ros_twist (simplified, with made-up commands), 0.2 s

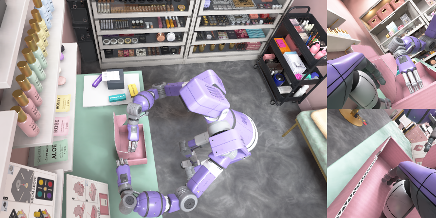R 528 -30 834, 20 2 -98, 2 100 2, 96, tips 15 -14 122, 21 104 124, 4 107 125, -13 107 122. L 587 155 954, 4 -64 -76, -4 76 -64, 30, tips 15 -24 124, 21 -69 125, 4 -70 125, -13 -71 122. Base. Camera 566 588 2180, -17 -51 -84, -98 18 8

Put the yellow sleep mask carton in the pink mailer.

right_twist: {linear: {x: 0.000, y: 0.000, z: 0.000}, angular: {x: 0.00, y: 0.00, z: 0.00}}
right_gripper: {position: 0.088}
right_thumb: {thumb_x: 0.000, thumb_y: 0.000, thumb_z: 0.000}
right_index: {index_x: 0.000, index_y: -0.005, index_z: 0.002}
right_middle: {middle_x: 0.000, middle_y: 0.000, middle_z: 0.000}
right_ring: {ring_x: 0.000, ring_y: 0.000, ring_z: 0.000}
left_twist: {linear: {x: 0.002, y: 0.002, z: -0.001}, angular: {x: 0.00, y: 0.00, z: 0.00}}
left_gripper: {position: 0.030}
left_thumb: {thumb_x: 0.000, thumb_y: 0.000, thumb_z: 0.000}
left_index: {index_x: 0.000, index_y: 0.000, index_z: 0.000}
left_middle: {middle_x: 0.000, middle_y: 0.000, middle_z: 0.000}
left_ring: {ring_x: 0.000, ring_y: 0.000, ring_z: 0.000}
cmd_vel: {linear: {x: 0.000, y: 0.000}, angular: {z: 0.00}}
